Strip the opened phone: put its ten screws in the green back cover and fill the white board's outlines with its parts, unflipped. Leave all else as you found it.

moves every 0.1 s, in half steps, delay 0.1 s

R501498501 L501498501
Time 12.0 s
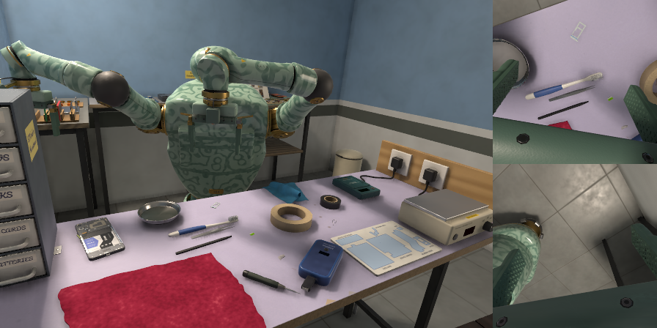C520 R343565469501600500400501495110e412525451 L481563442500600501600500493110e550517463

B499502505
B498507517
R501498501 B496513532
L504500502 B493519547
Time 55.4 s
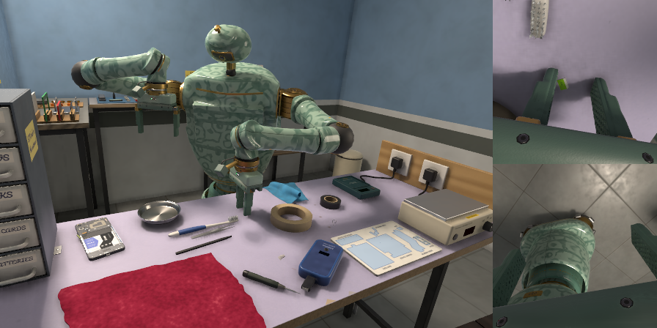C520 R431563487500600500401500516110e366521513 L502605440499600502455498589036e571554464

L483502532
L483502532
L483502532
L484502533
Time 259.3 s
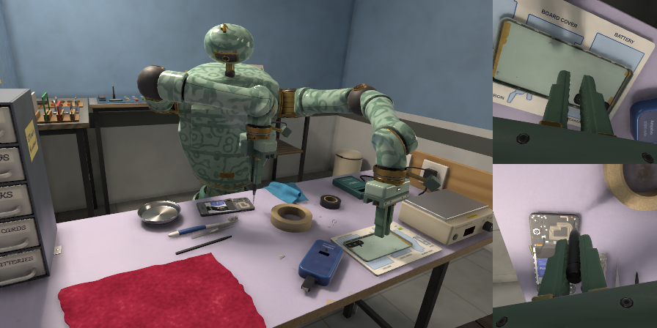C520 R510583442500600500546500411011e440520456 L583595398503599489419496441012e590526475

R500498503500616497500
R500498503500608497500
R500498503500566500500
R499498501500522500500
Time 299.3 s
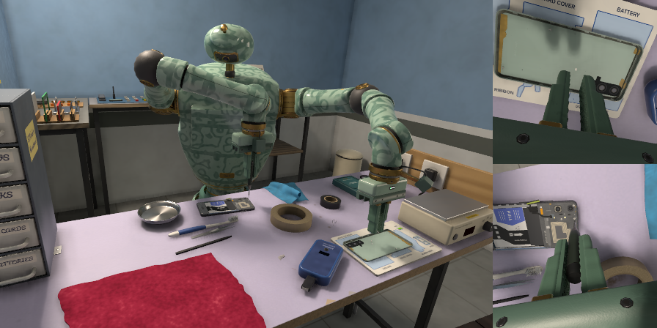C520 R507583452500600500593500538011e437510459 L581595402502600493411499454012e591526477

R499500501500616500500e503494503
R499500501499616499500
R497498503499618499500
R499498501499616499500
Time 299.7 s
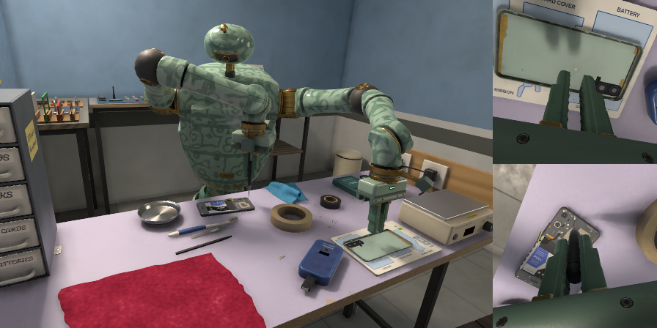C520 R507583452500600500588500453011e438510459 L581595402502600493411499454012e591526477

R499498501499616499500
R500498503499616499500
R500498503499616499500
R500500503499610499500
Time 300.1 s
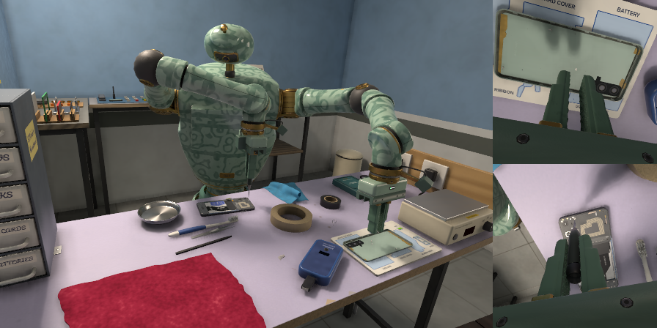C520 R507583452500600500519500402011e437510459 L581595402502600493411499454012e591526477

R499500501500568497500
hold
R499498501500504500500
hold
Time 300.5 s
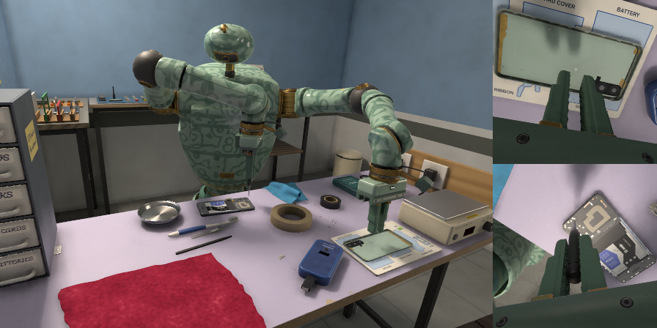C520 R506583452500600500478500402011e437511458 L581595402502600493411499454012e591526477

hold
R500504500
R500510500
R501510501
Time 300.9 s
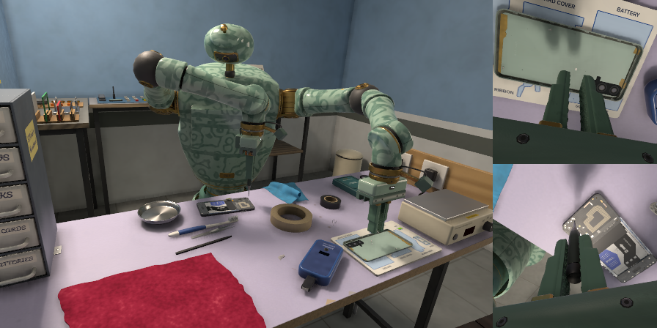C520 R507584452500600500478500402011e437511458 L581595402502600493411499454012e591526477

R501506501
hold
hold
hold
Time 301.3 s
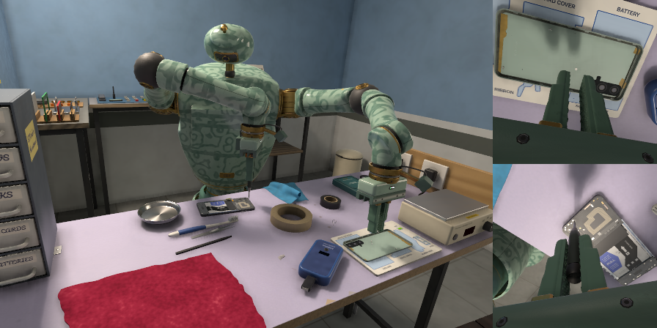C520 R507585452500600500478500402011e437512458 L581595403502600493411499454012e591526477

R499502501500482500500
R499504501500464500500
R499504501500444500500
R500504500501426501500
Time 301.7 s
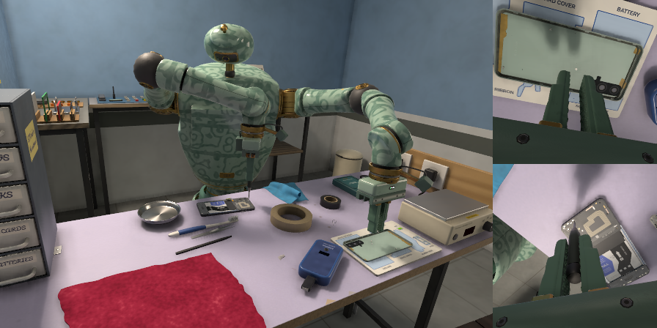C520 R507585452500600500496500400011e437512458 L581595403502600493411499454012e591526477

R500504500501408501500
R500504500501396501500
R500504500501390501500
R500504500500388503500
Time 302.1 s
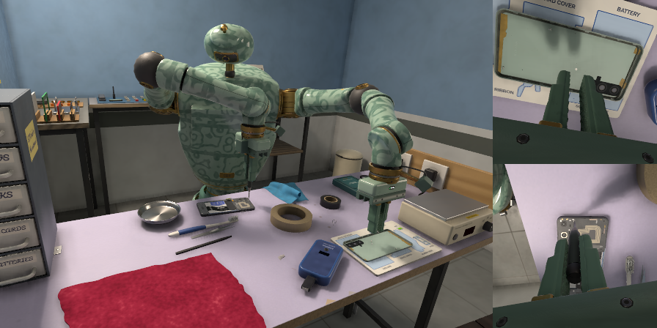C520 R507585451500600500562500421011e437512458 L581595403502600493411499454012e591526477

R499504501499388501500
R499504501500388500500
R500504500501388501500
R501504501500388503500
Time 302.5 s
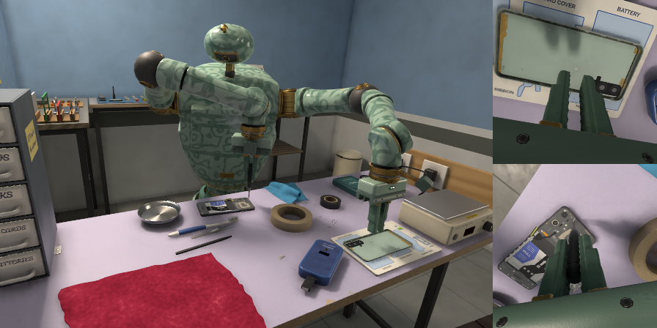C520 R507585451501600500600499494011e437511458 L581595403502600493411499454012e591526477

R501502501500390503500
R500502503501388501500
R500502503501388501500
R500502503500388500500
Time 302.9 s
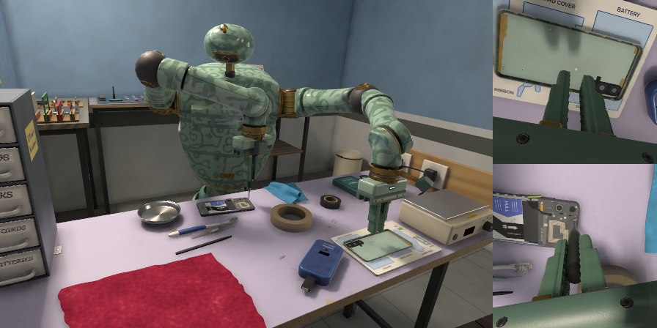C520 R507585451500600500572500570011e438511458 L581595402502600493411499454012e591526477

R500502503501388501500
R500502503501390501500
R500502503501390501500
R500502503501388501500
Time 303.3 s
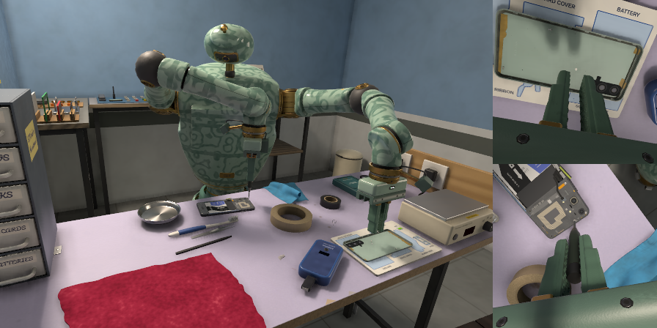C520 R507585452500600500497500600011e438511459 L581595402502600493411499454012e591526477

R500502503501388501500
R499502501500388500500
R499502501500388500500
R499502501501390501500
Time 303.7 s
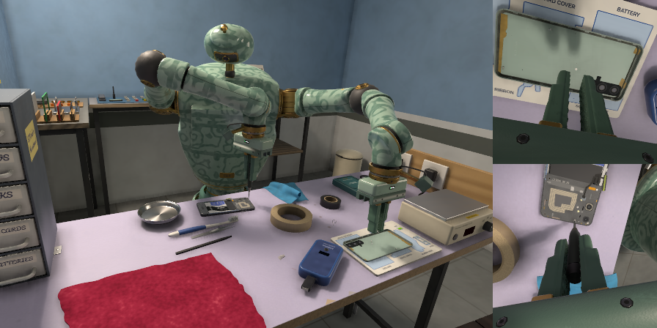C520 R507585452500600500423500564011e438511459 L581595403502600493411499454012e591526477

R499502501500390503500
R499502501500388503500
R500502500501388501500
R500502500501388501500
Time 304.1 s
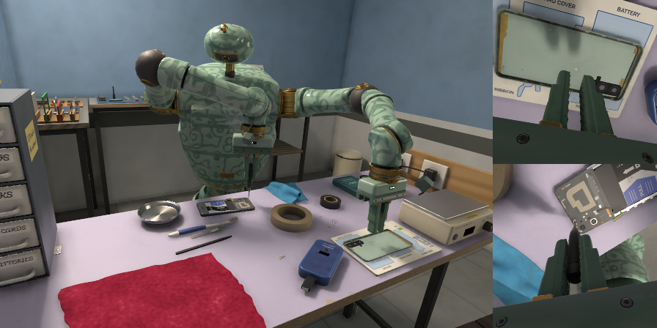C520 R507585452500600500401500487011e438510459 L581595403502600493411499454012e591526477

R500502500500388500500
R499502501500396500500
R500502500500434500500
hold
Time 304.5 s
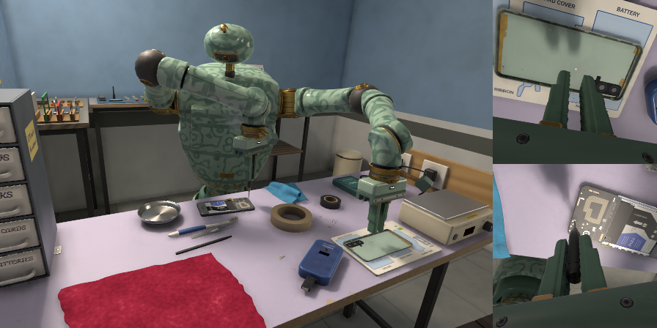C520 R507585452500600500438500421011e438510459 L581595402502600493411499454012e591526477

hold
hold
R499496501
R499492501
R500490503500512500500
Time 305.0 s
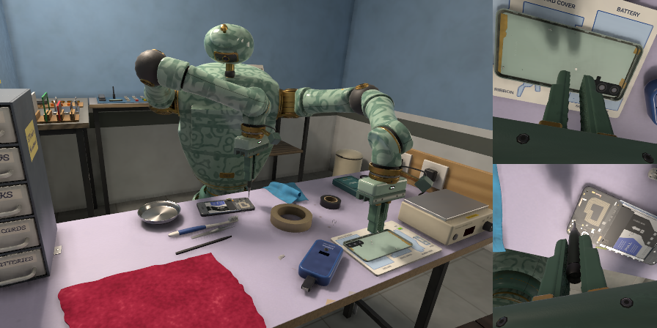C520 R507585452500600500441500419011e438510459 L581595402502600493411499454012e591526477

R501490501500532500500
R501492501499568499500
R501494501499600499500
R500496503499612499500
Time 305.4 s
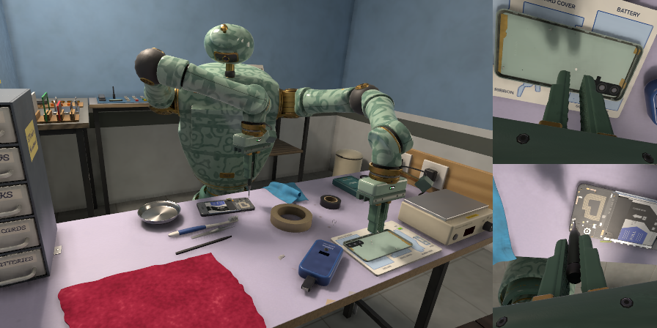C520 R507583452500600500422500438011e438509459 L581595402502600493411499454012e592526477

R501498501499616499500
R501498501499616499500e500496500
R500498500499616499500
R500500500499616499500
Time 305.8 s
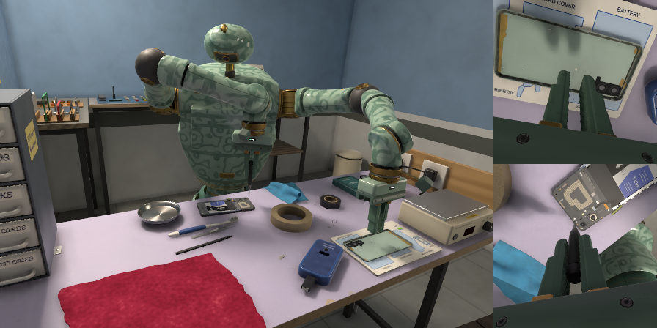C520 R507583452500600500402500520011e438509459 L581595402502600493411499454012e591526477

R501500501499618499500
R501500501499616499500
R500498500497616497500e500496500
R500498500497618497500
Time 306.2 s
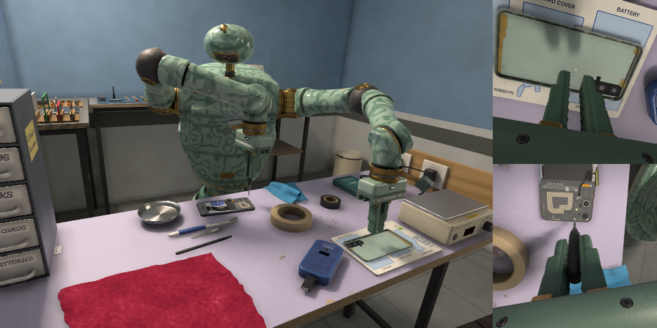C520 R507583452499600500453500588011e438509459 L581595402502600493411499454012e592526477

R499498501499616499500
R497500500499616499500
R499500499499616499500
R500498500500618497500
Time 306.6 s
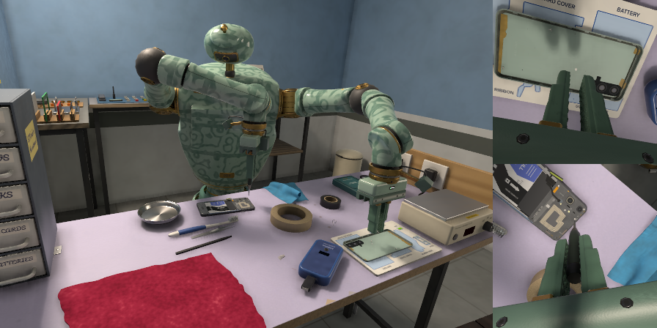C520 R507583452500600500538500592011e438509459 L581595402502600493411499454012e591526477

R499498501499618499500e500494500
R499498501499616499500
R499498501499616499500
R499500501499616499500
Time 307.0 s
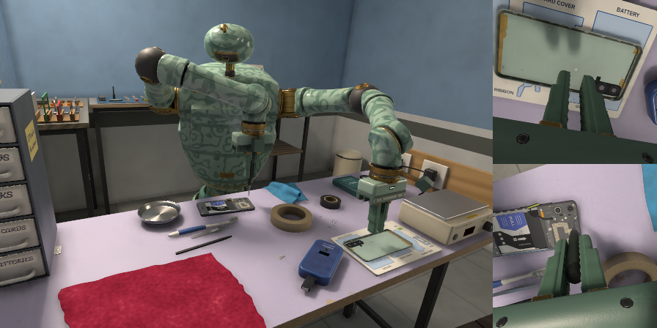C520 R507583451500600500596500529011e438509459 L581595402502600493411499454012e591526477

R499500501499616499500
R499500501499618499500
R497498503499618499500e500496500
R497498503500616497500
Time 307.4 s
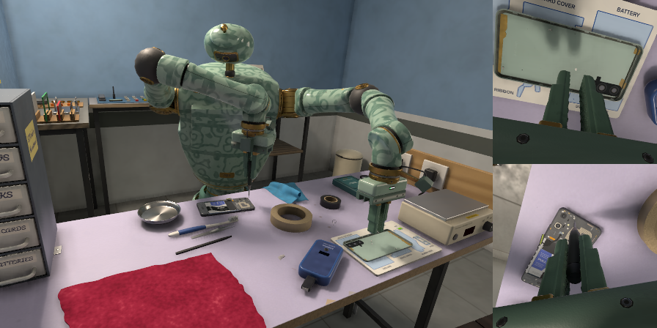C520 R507583451500600499583500444011e438509459 L581595402502600493411499454012e591526477

R500498503500616497500
R500500503500616500500
R499500501500608500500e504496502
R499498501499568499500
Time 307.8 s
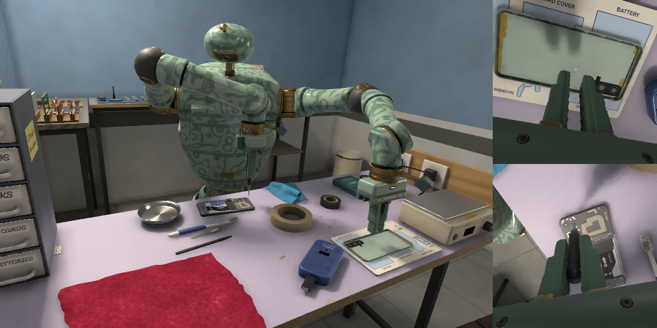C520 R507583452500600500509500400011e438509459 L581595402502600493411499454012e591526477

R500498503499524499500
hold
hold
R501504501
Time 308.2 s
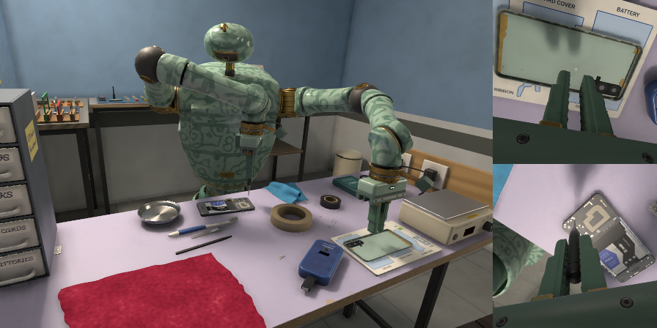C520 R507583452500600499479499402011e438508460 L581595402502600493411499454012e591526477

R501510501
R500510500
R500506500
hold
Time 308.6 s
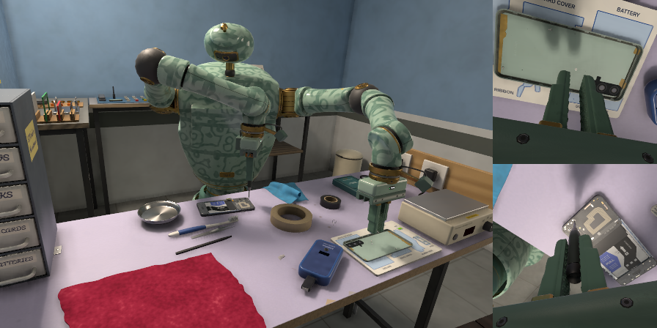C520 R507585452500600500479500402011e438509459 L581595402502600493411499454012e591526477

hold
hold
hold
R499498501
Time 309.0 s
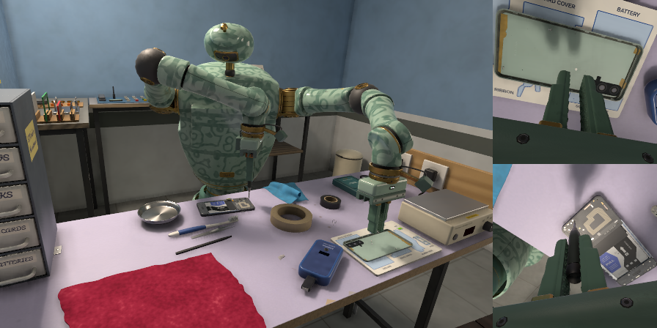C520 R507585452500600499479500402011e438509459 L581595402502600493411499454012e591526477

R499496501
hold
hold
R501500501
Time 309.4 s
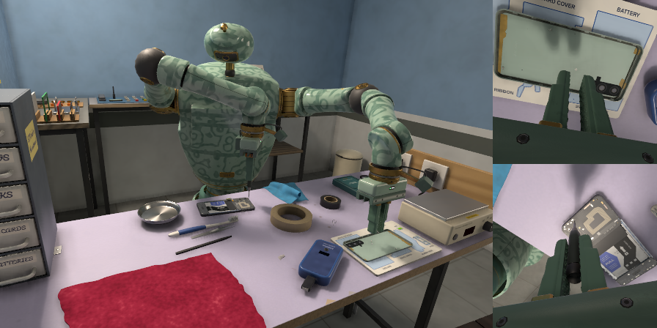C520 R507584452500600500479500402011e438509459 L581595402502600493411499454012e591526477

R501504501
hold
hold
hold
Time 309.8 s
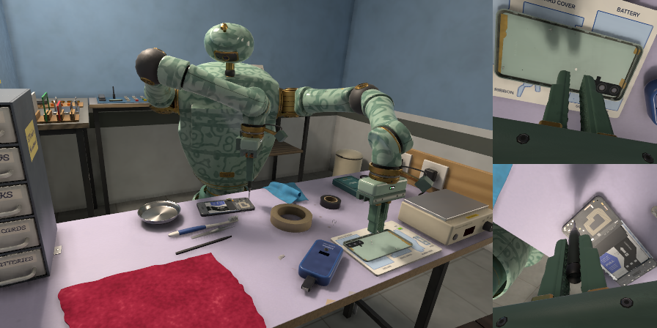C520 R507585452500600499479499402011e438509459 L581595402502600493411499454012e591526477

R499498501
R499494501
hold
R499498501
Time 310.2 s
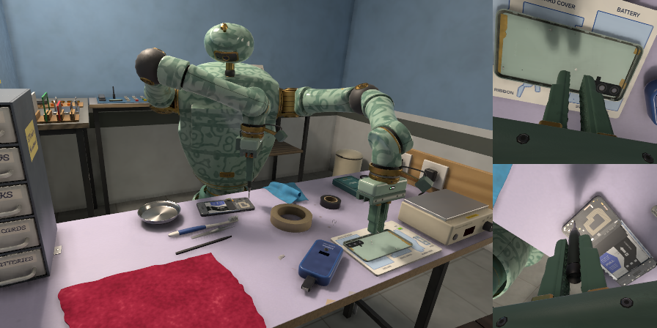C520 R507585452500600500479500402011e438509459 L581595402502600493411499454012e591526477

R499502501
R499504501
hold
hold
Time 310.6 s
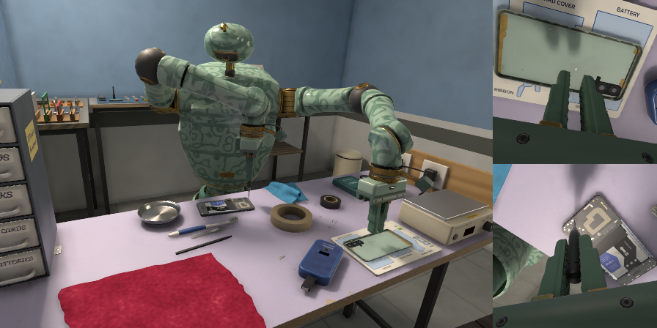C520 R507585452500600499479499402011e438509459 L581595402502600493411499454012e591526477

hold
R500498503
R500496503
hold
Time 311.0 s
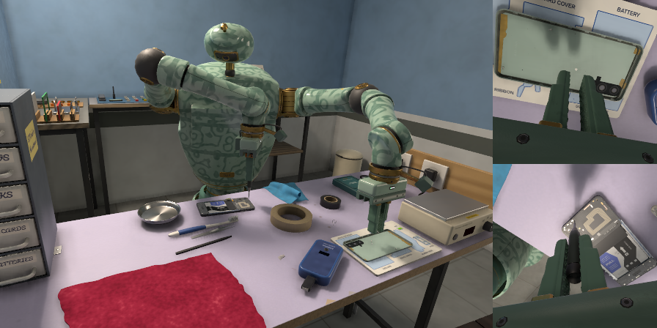C520 R507585452500600499479499402011e438509459 L581595402502600493411499454012e591526477

R499498501
R499502501
hold
hold
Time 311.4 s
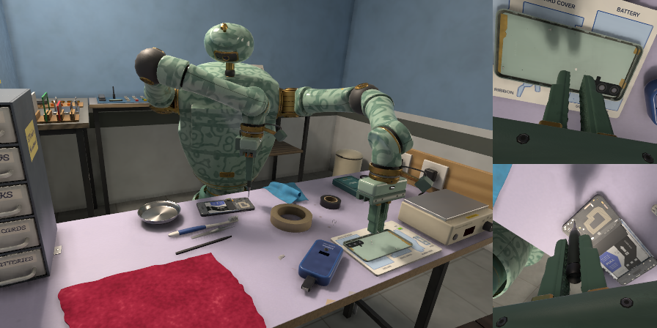C520 R507585452500600499479499402011e438509459 L581595402502600493411499454012e591526477

R500502500501484501500
R500504500501464501500
R499504501500444500500
R499504501500426500500
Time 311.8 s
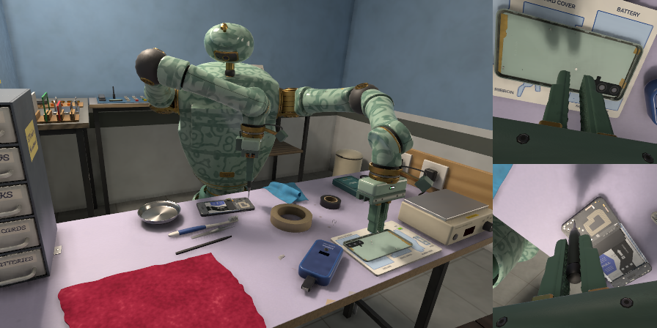C520 R507585452500600500492500400011e438509459 L581595403502600493411499454012e591526477

R500504500501408501500
R500504500501396501500
R501502501501390501500
R501502501501390501500
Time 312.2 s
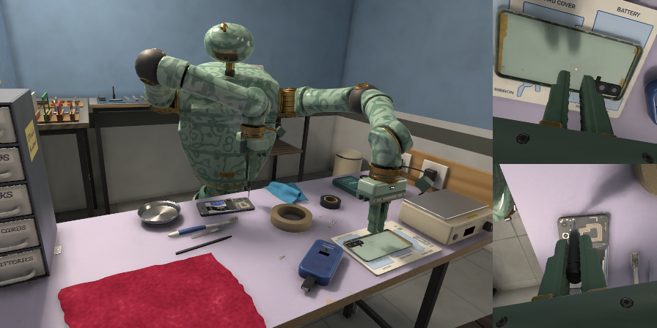C520 R507585452500600500555500416011e438510459 L581595403502600493411499454012e591526477

R501502501500390500500
R501502501500390500500
R501502501500388500500
R501502501501388501500
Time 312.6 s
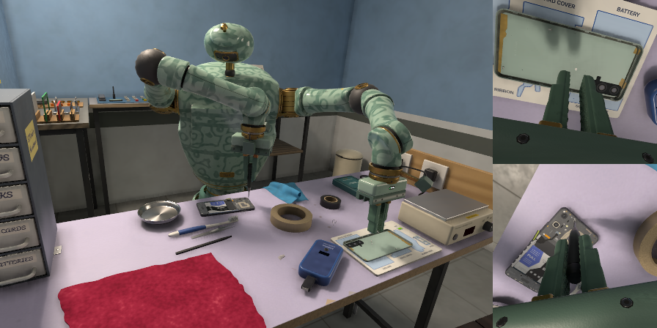C520 R507585452500600500599500484011e438510459 L581595402502600493411499454012e591526477

R501502501501388501500
R501502501500388500500
R501502501500390500500
R501502501501388501500
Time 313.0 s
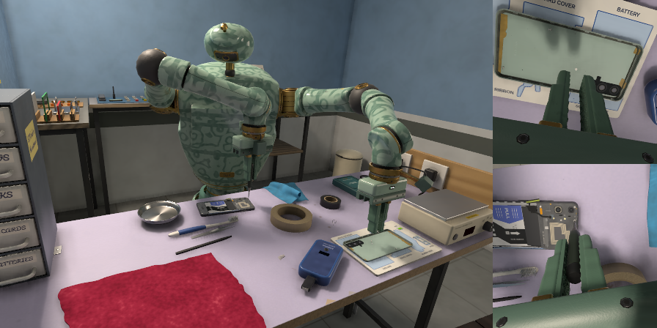C520 R507585452500600500578500562011e439510459 L581595403502600493411499454012e591526477

R501502501501388501500
R501502501501388499500
R499502501501390499500
R499502501500390500500
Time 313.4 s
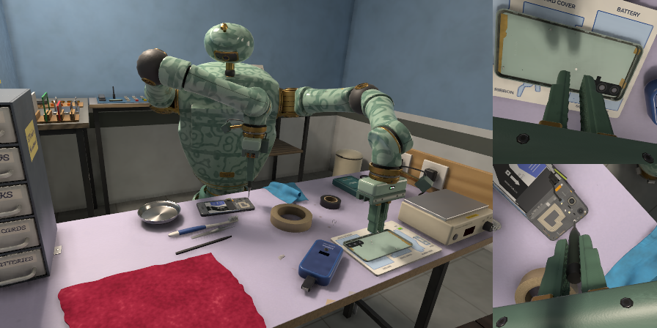C520 R507585452500600500506500600011e439510459 L581595403502600493411499454012e591526477

R500502503501388501500
R500502503501388501500
R499502501501388501500
R499502501500388500500
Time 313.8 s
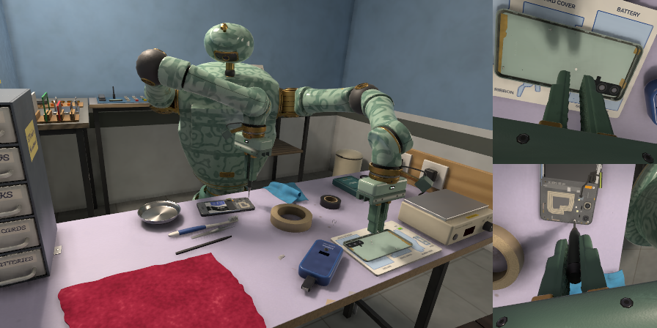C520 R507585452500600500430500572011e439510459 L581595402502600493411499454012e591526477

R499502501500390500500
R499502501501388501500
R499502501501388501500
R499502501501390501500
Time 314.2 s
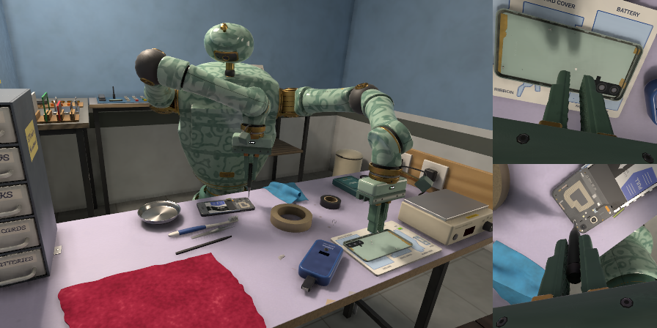C520 R507585452500600500400500496011e438510459 L581595402502600493411499454012e591526477

R499502501501388501500
R500502500501396501500
R500502500500436500500
R500502503500476500500
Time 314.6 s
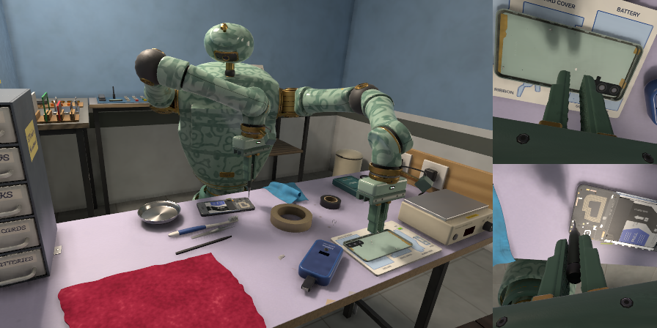C520 R507585452500600500434500425011e438510459 L581595402502600493411499454012e591526477

hold
hold
R499496501
R500492500500502500500
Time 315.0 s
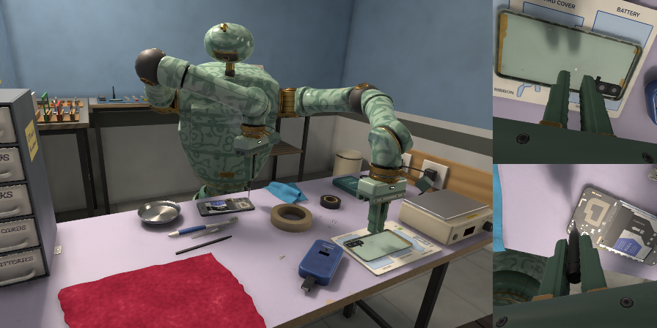C520 R507585452500600500442500419011e438510459 L581595402502600493411499454012e591526477

R501490501500514500500
R500490503500530500500
R500492503499566499500
R501494501499600499500
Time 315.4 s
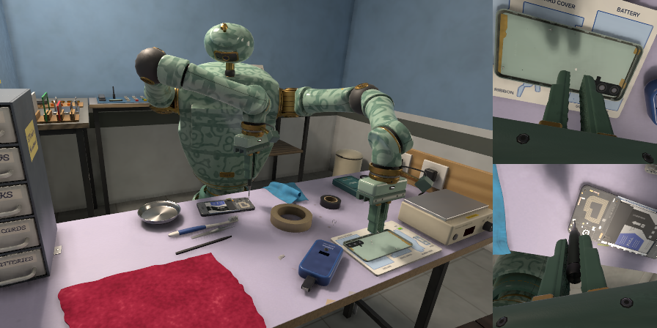C520 R507583452500600500433500426011e438509459 L581595402502600493411499454012e591526477

R501496501499612499500
R501498501499616499500
R501500501499616499500
R500500500499616499500e503496503 Le501500499
